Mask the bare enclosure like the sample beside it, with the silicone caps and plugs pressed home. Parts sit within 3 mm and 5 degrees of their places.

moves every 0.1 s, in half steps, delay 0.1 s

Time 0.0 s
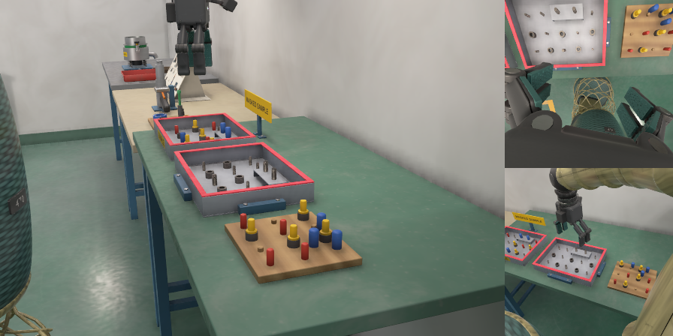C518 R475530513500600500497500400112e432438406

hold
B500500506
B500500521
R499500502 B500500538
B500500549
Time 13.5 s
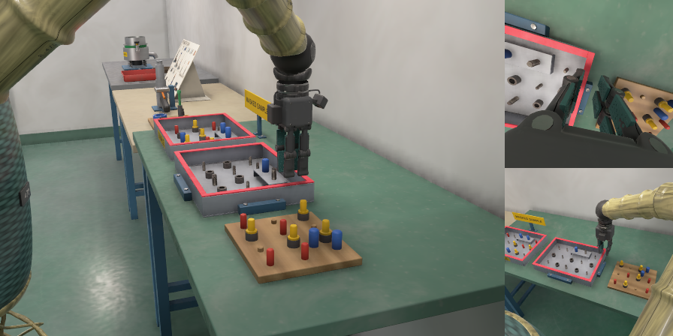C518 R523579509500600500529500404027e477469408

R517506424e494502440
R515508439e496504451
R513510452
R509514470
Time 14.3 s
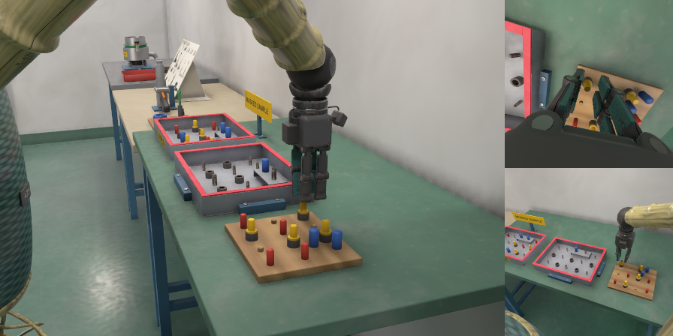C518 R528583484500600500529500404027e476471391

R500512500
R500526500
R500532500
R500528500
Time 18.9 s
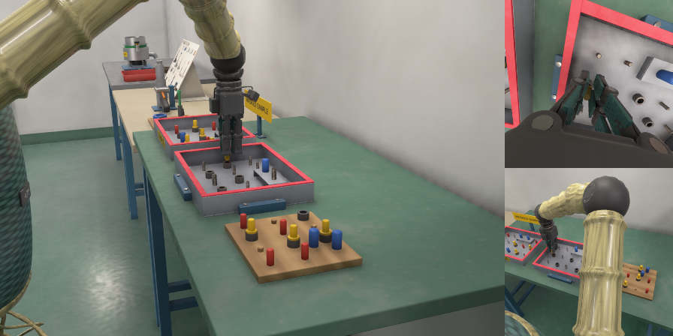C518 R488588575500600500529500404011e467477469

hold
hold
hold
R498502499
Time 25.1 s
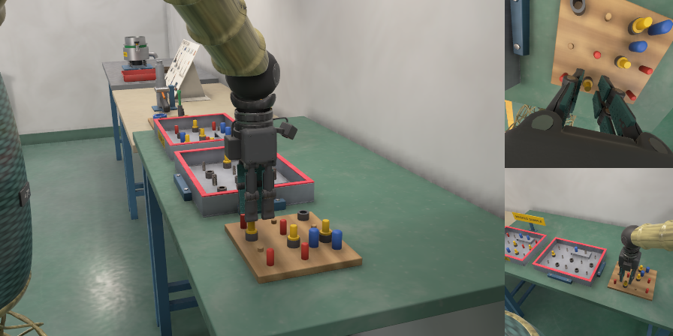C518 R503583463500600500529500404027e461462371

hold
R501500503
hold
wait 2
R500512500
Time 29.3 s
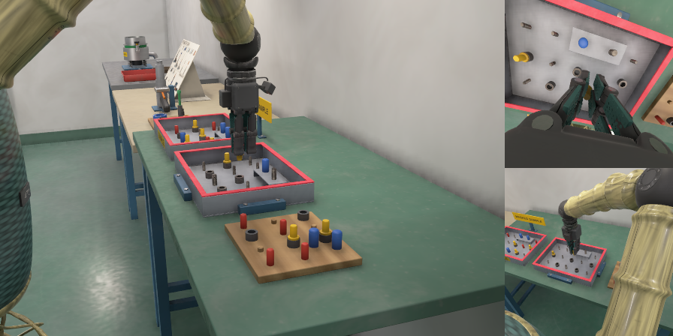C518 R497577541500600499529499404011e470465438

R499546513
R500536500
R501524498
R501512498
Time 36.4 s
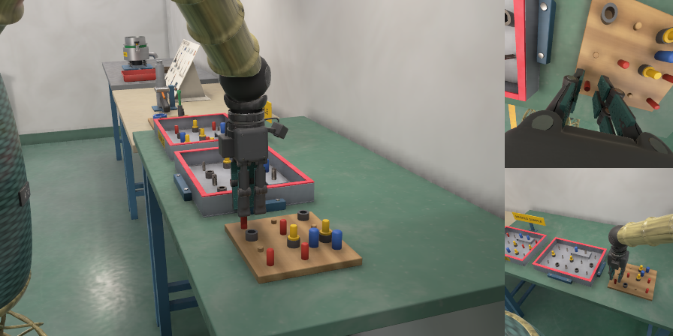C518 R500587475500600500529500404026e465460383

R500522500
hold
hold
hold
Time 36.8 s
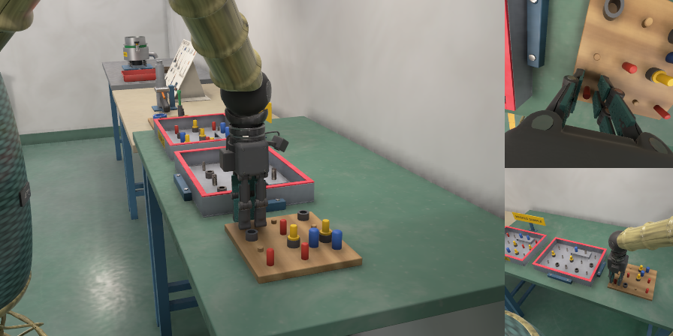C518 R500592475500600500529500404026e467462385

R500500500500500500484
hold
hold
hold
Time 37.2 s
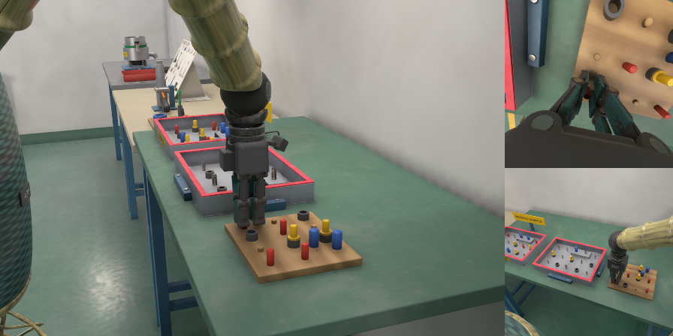C518 R500592475500600500529500404012e467462385

hold
hold
R500480500
R499460502
R500442512e482484487
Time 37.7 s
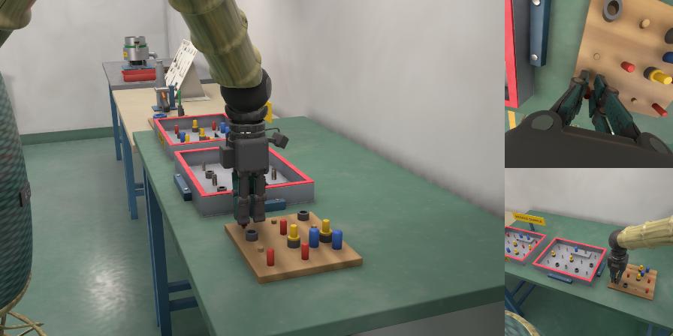C518 R500589475500600500529500404012e466462384

R501436526e485484498
R502450559e497488536
R501472589e514494571
R503490604e522500588
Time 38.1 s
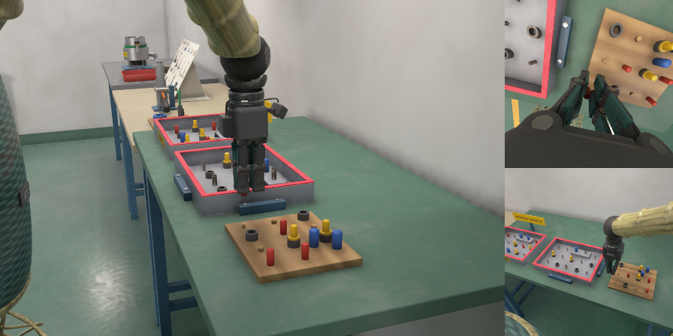C518 R500577484500600500529500404012e463458386

R504498607e522506592
R503500604e520510591
R501502603e517512589
R502502606e515514588
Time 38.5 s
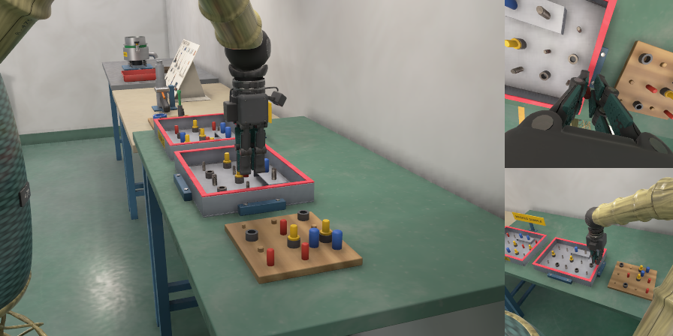C518 R501577507500600499529499404012e468459406

R502502606e512518589
R503500604e510520588
R501500603e509522587
R503500604e504524586
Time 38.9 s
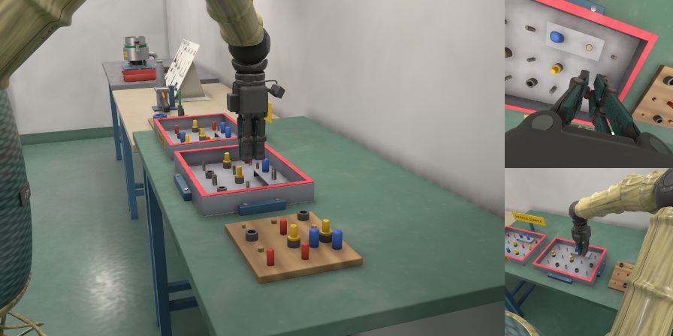C518 R502577531500600499529499404012e471463426

R503502604e503528585
R503500604e501532584
R503500604
R502504602
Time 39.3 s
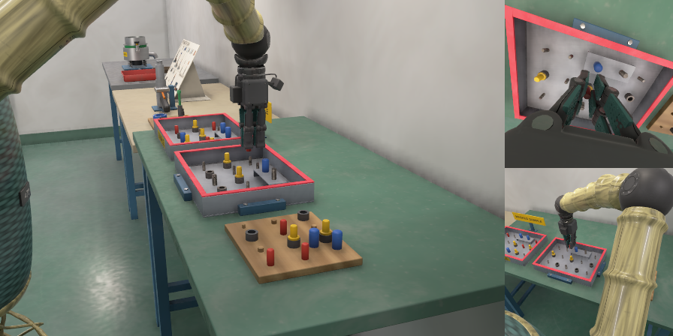C518 R502577554500600499529499404012e472469446

R502508599e496542581
R502516587
R505524570
R504532544
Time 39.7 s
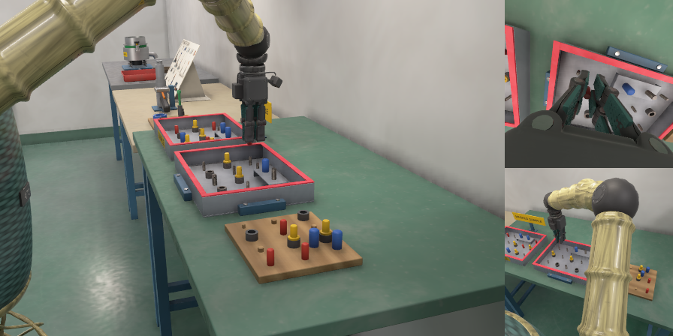C518 R503579574500600499529499404012e471479465

R501540522
R501534505
R500524500
hold
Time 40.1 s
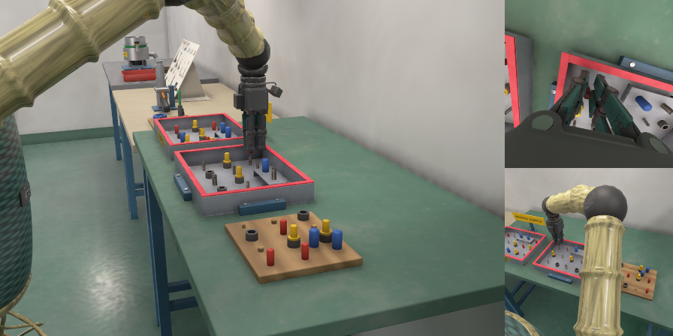C518 R503587579500600500529500404012e470484472

hold
R500500500
hold
hold
R498502499
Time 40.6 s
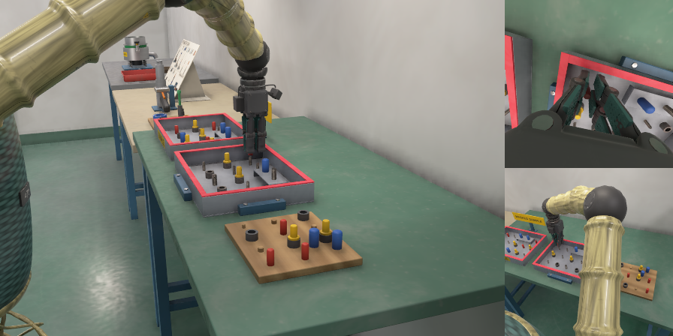C518 R503588579500600500529500404012e470485473

R498506499
R500508500e508510498
R500510500e508510498
R500510500
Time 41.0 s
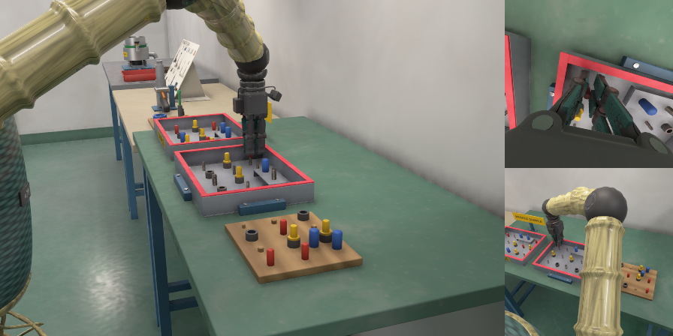C518 R503589579500600500529500404012e471486472

R497510501
hold
R500502500
hold
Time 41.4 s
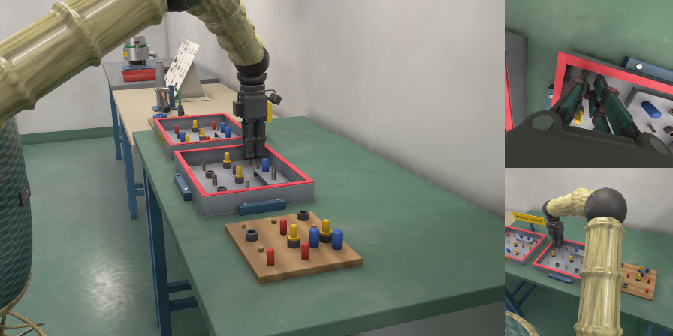C518 R503591579500600500529500404012e472487473

hold
R500514500502500501494
R500528500502500501494
R500534500500500500494
R500530500
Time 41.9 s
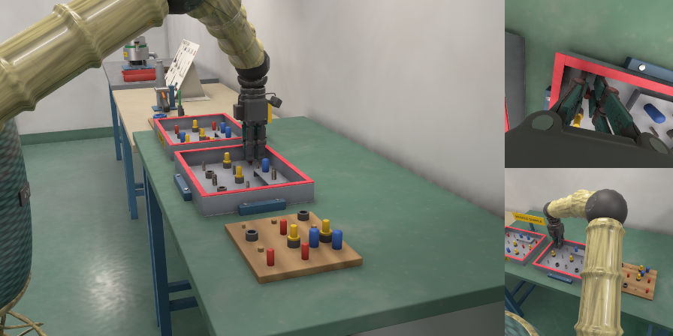C518 R503594579500600500529500404012e472488473

R500528500
hold
hold
hold
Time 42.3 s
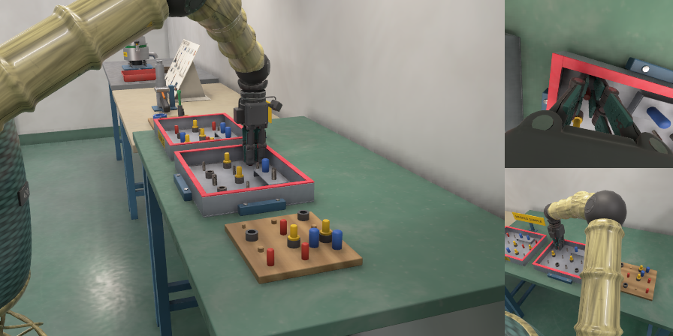C518 R503595579500600500529500404012e473489474

hold
hold
R500508500
R500498500
R500494500
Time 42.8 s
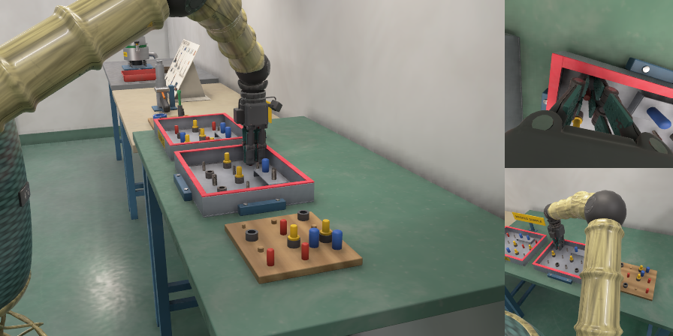C518 R503595579500600500529500404011e472489474

hold
hold
R500494500500500500515
hold
hold
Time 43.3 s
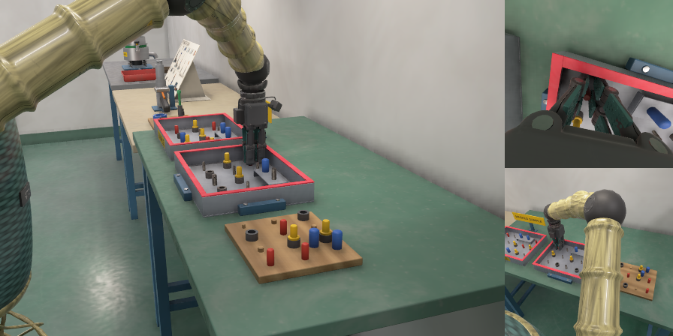C518 R503595579500600500529500404013e472488474

hold
hold
hold
hold
R500482500e503498495
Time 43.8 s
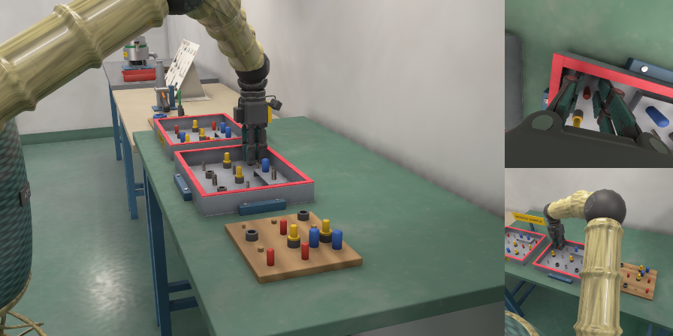C518 R503595579500600500529500404026e472488474

R499460497
R501440487
R503434472
R508448440e504458439
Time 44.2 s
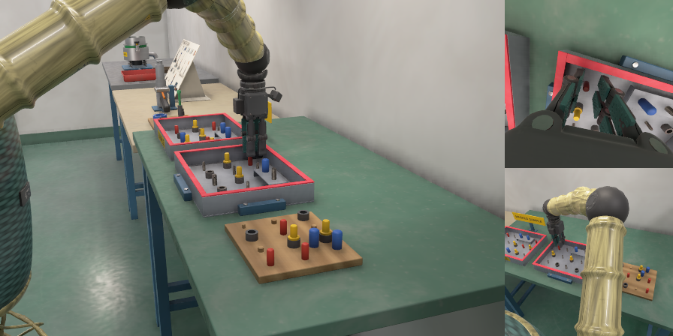C518 R503587578500600500529500404026e471484471

R514470410e514460418
R516488395e514462410
R514496394e511466411
R511500395e510472413
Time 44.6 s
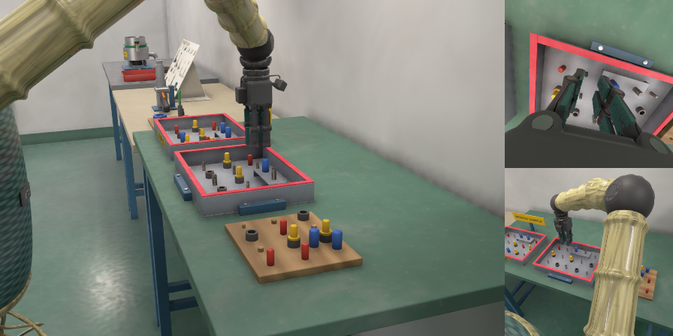C518 R506579560501600501529500404026e473474454

R515500393e508474412
R515500393e506476413
R515500393e501480412
R514500394e500482411
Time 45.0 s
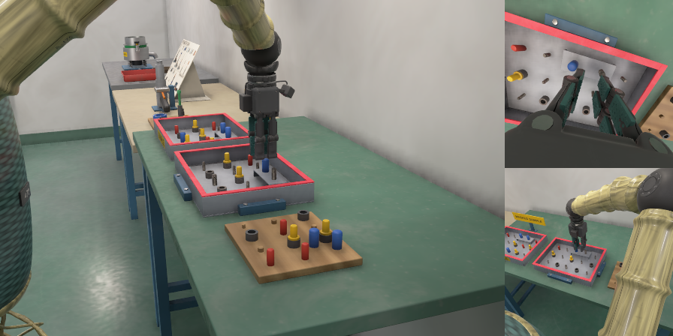C518 R508579537500600501529501404026e474468434

R514500394e498486413
R515500393e495488411
R514498394e492490412
R514498394e490492412
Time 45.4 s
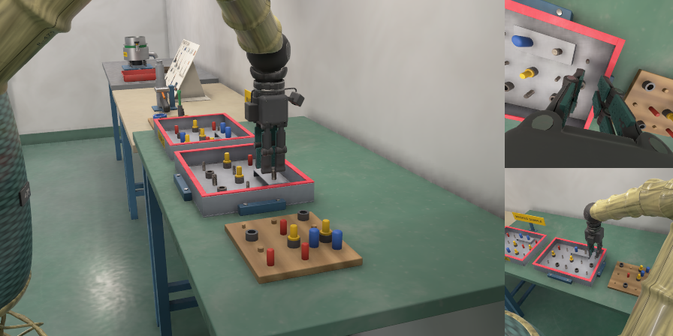C518 R512579513500600501529501404026e474465414

R516500395e487496413
R516500395e486500415
R514500399e485500416
R512502409e483502427
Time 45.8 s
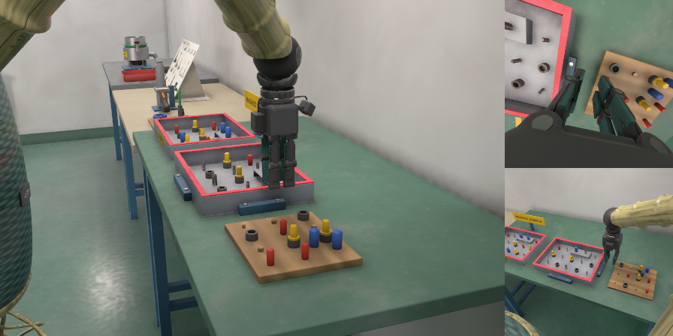C518 R515579490500600501529501404026e471464394

R511504423e485504440
R509508438e489506452
R507510453e494506464
R503514472e500506481
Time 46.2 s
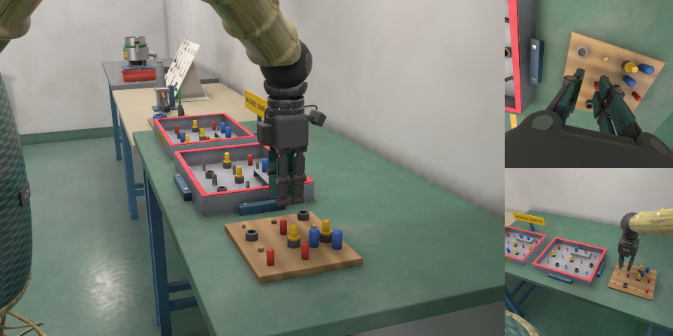C518 R517580472500600501529501404026e468465379

R503516488e503506495
hold
R500504500
hold
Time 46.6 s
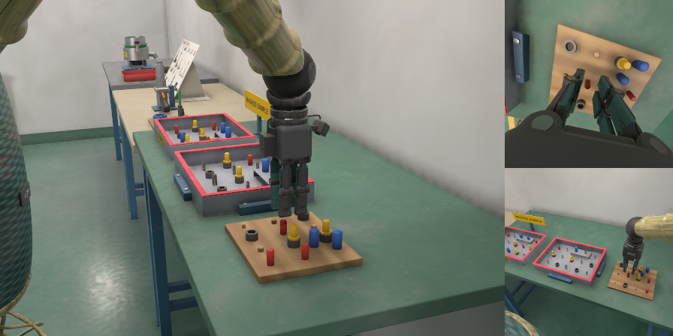C518 R518583468500600500529501404026e468466376

hold
R500516500
R498532499
R498538499
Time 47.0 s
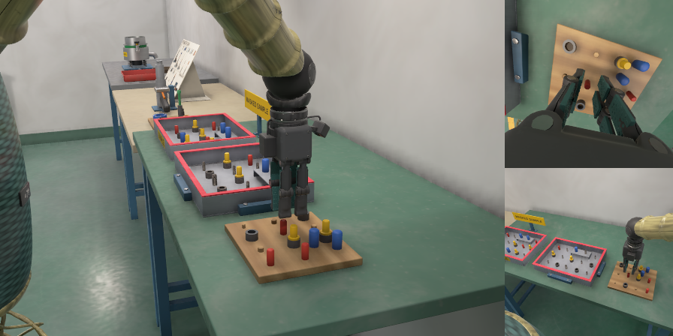C518 R518585468500600500529500404026e468466377

R499534502
R500520500e510510503
R500506500e504506498
R500500500e501502498
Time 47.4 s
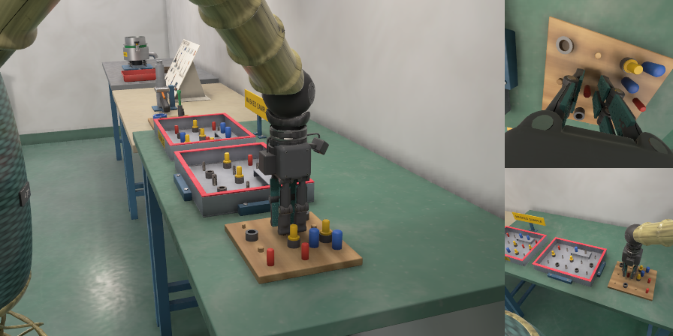C518 R518592467500600500529500404026e471468378

hold
hold
hold
R500500500500500500484
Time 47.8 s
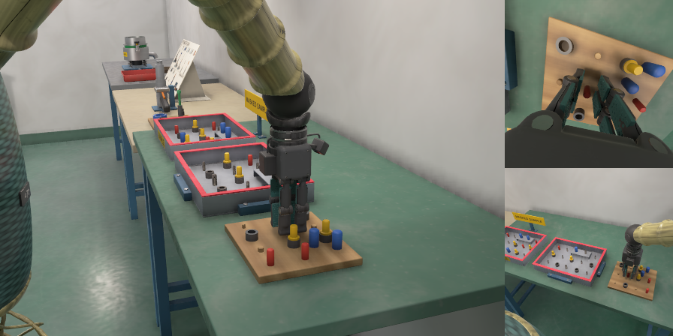C518 R518592467500600500529500404026e471469378

hold
hold
hold
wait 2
R499482502
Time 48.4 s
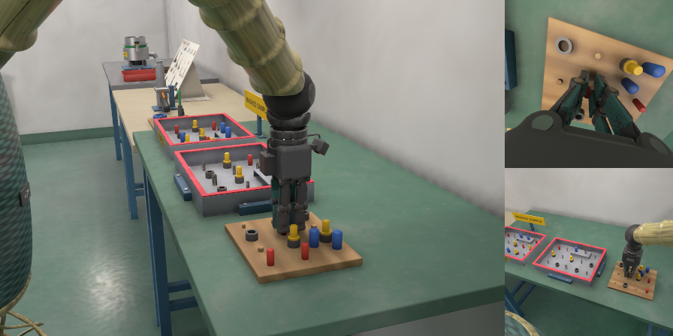C518 R518592467500600500529500404012e471469378

R499462502
R499442509e482482494
R502436524e485482502
R502450555e499486537
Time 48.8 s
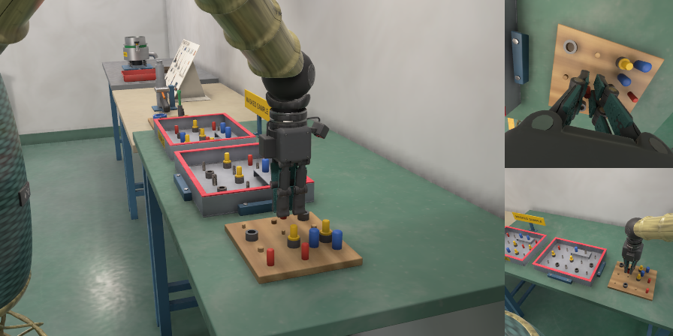C518 R518582469500600500529500404012e468466377

R504470584e514490567
R503488600e521496582
R502498602e523504586
R503500600e521508585
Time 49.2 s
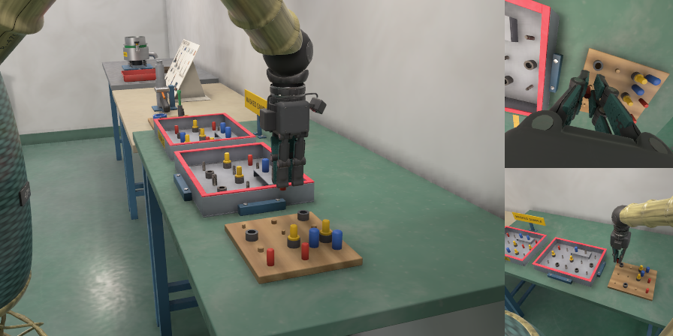C518 R519577487500600500529500404012e470464390

R503500600e520510584
R503506597e520514584
R502508594e517516580
R502516583e517520573
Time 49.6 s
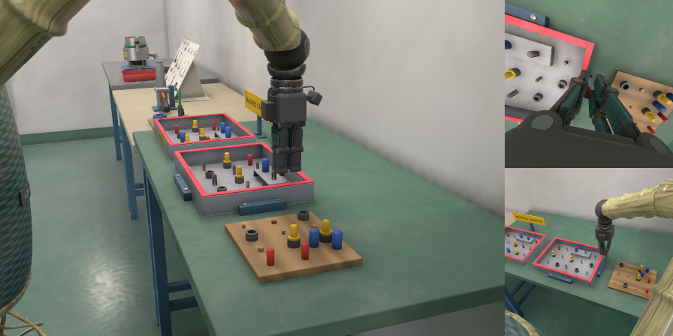C518 R519577509500600500529500404012e474466409

R503524569e514522562
R502534543e512520542
R500538519e512518523
R501532503
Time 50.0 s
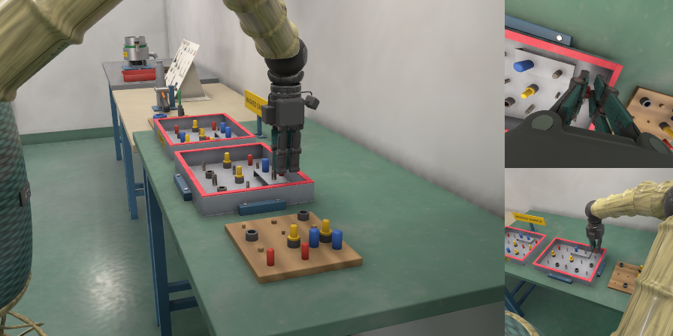C518 R520583522500600500529500404012e478471423

R500522500
R500510500
hold
hold
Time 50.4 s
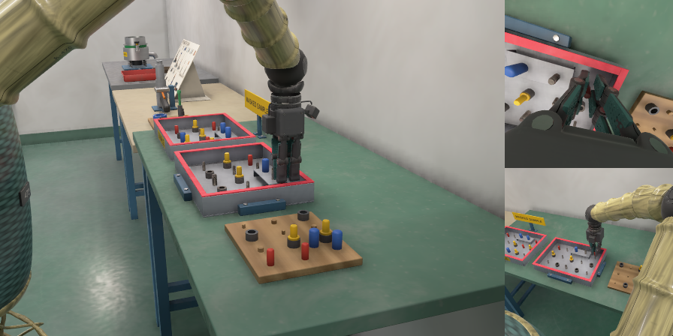C518 R520588522500600500529500404012e479473425

hold
hold
R499502502
R499506502
R499508502
